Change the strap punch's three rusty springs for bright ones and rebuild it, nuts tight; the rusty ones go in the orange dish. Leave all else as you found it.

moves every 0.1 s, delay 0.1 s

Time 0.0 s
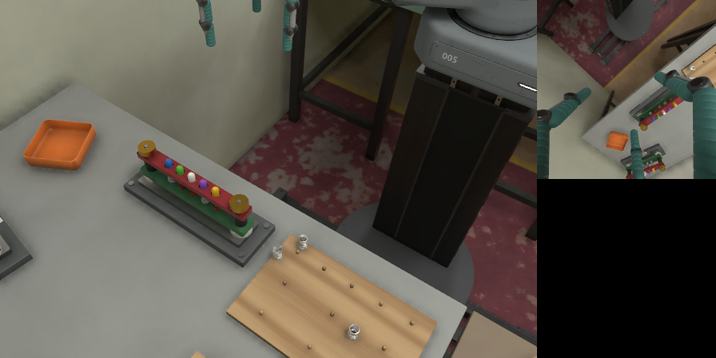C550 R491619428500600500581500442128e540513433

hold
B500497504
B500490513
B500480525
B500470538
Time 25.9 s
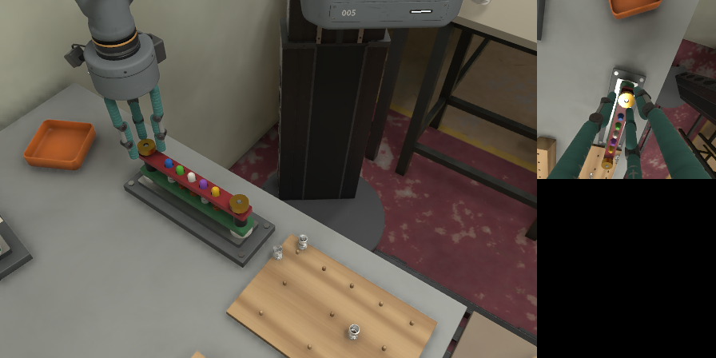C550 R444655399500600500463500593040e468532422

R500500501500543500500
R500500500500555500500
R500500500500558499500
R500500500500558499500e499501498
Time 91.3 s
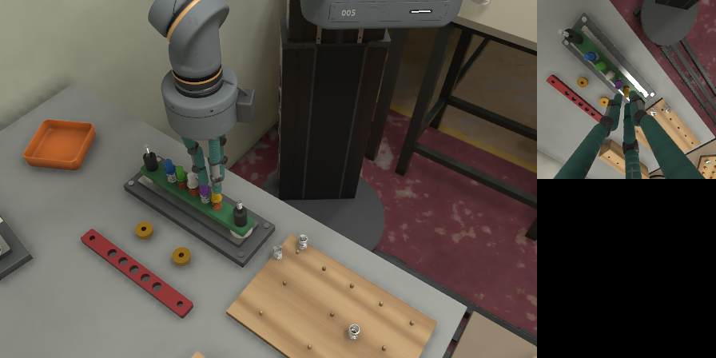C550 R476651375500600500558500581017e491527403

R500511500
R500513500
R500513500
R500512500
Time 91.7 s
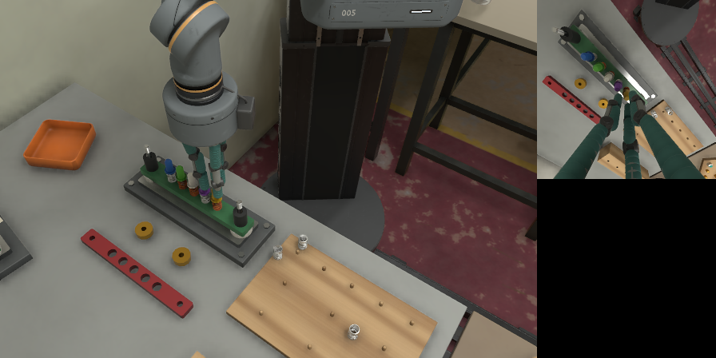C550 R476655375500600500558500581017e490530401

R500510500
R500507500
R500503500
R500501500
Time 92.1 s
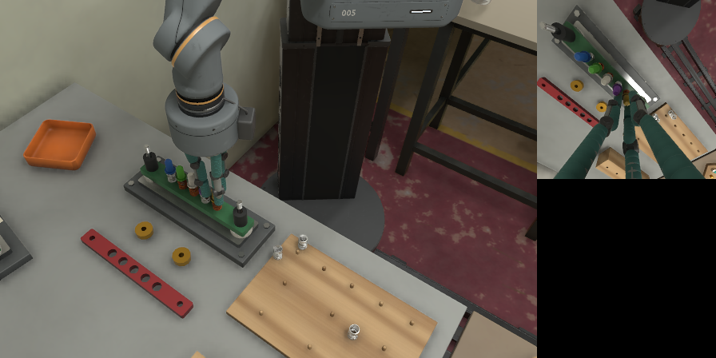C550 R476660375500600500559500581017e488533398

R500500500500500500490
hold
R500500500
hold
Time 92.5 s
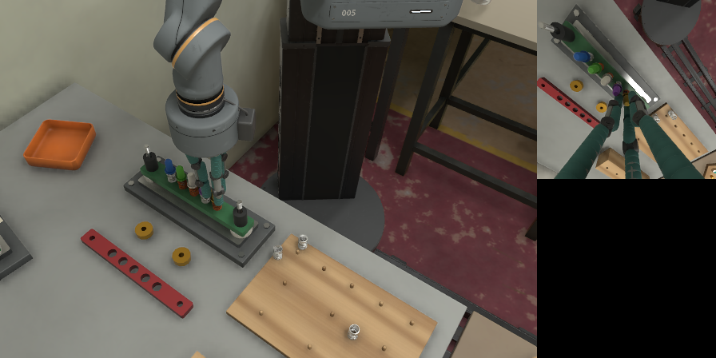C550 R476660375500600500559500581013e488533398

hold
hold
hold
hold
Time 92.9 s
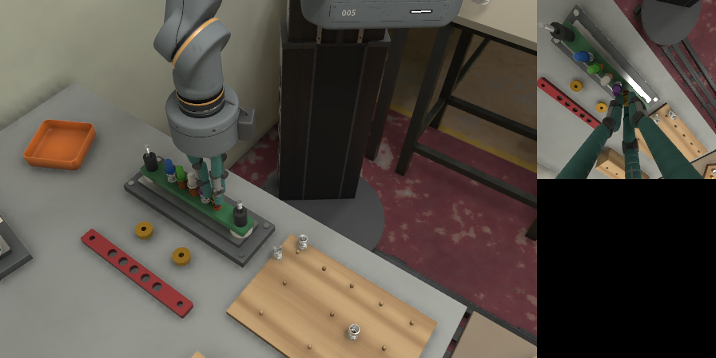C550 R476660375500600500559500581011e488533398

hold
hold
R500494500
R500487500
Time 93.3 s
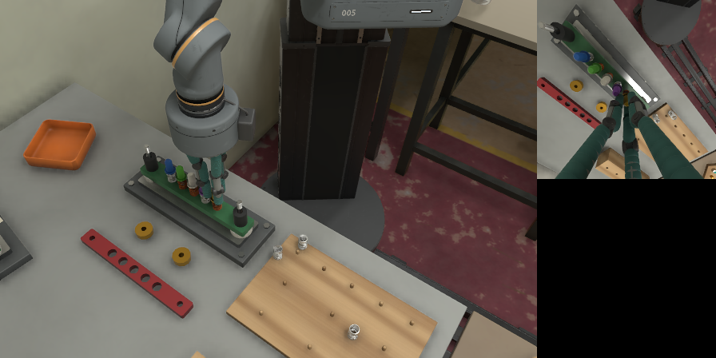C550 R476660375500600500559500581011e488533398

R500478501
R500471501
R500467500
R500468497501500500500
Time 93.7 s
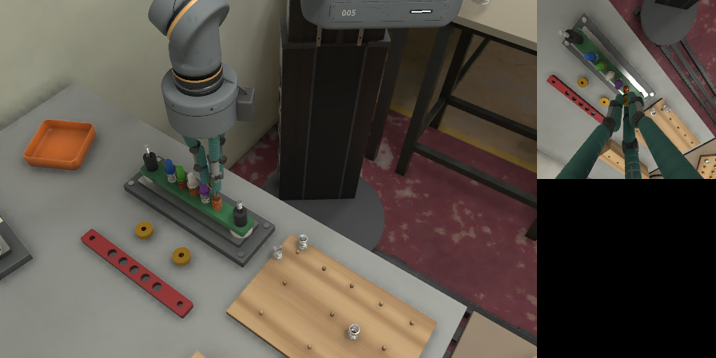C550 R476649375500600500559500581011e491527403

R497475490503500501500
R492484480504500502500
R487493467506500502500
R483499458507500502500
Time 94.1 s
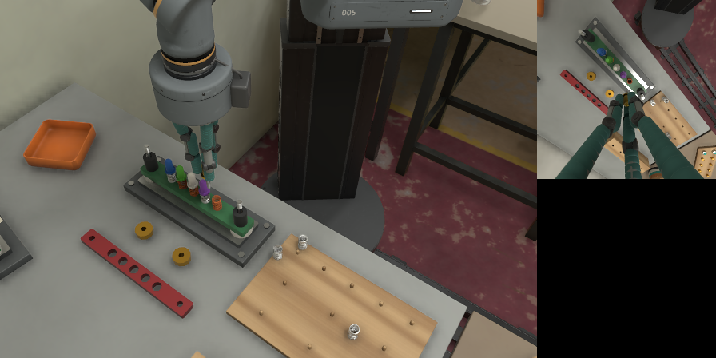C550 R474639370498600504559497581011e495524406

R483505459506499503500
R485511466505499503500
R487523477504500503500
R488535486505500503500
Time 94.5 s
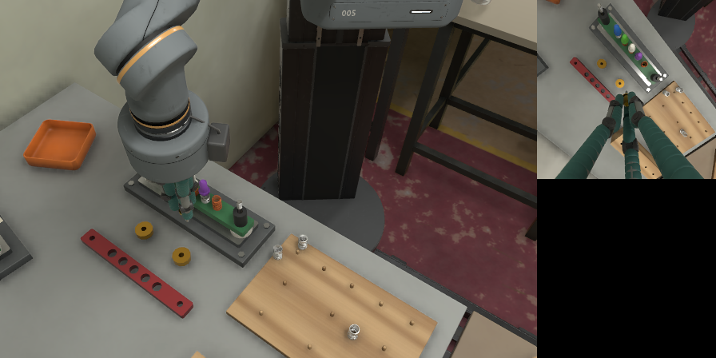C550 R467642354496599515558491581011e492537390

R491541494505500503500
R494540499505500503500
R496531503504500503500
R498519503502499502500
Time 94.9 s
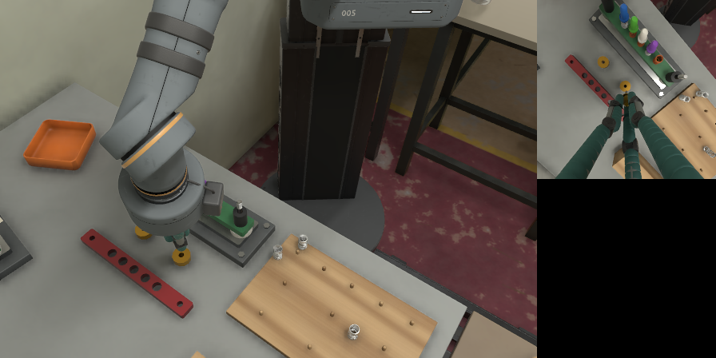C550 R463659352492597524559485579011e490553379

R500509501
hold
hold
hold
R499505502
